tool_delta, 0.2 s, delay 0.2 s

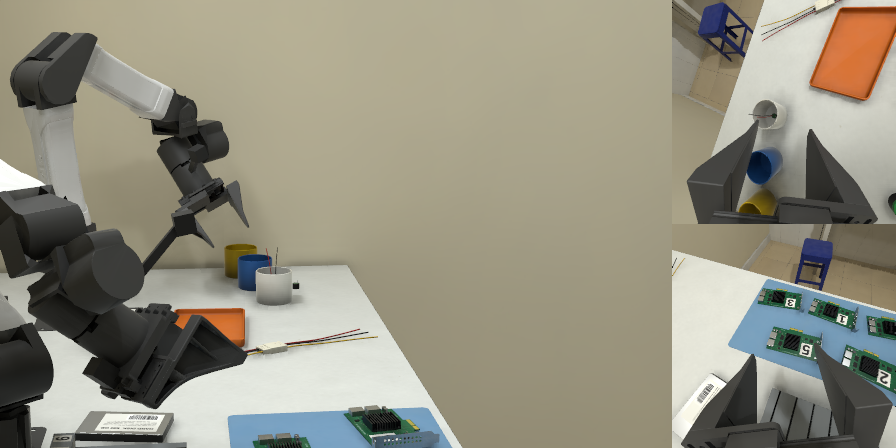R -121 355 1128, 70 63 32, 55 -20 -81, 75. L -175 362 1801, 53 78 -34, -84 47 -26, 63. Camera 478, 0 19 98, 100 -1 0

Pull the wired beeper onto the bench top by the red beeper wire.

L505500507494486528494
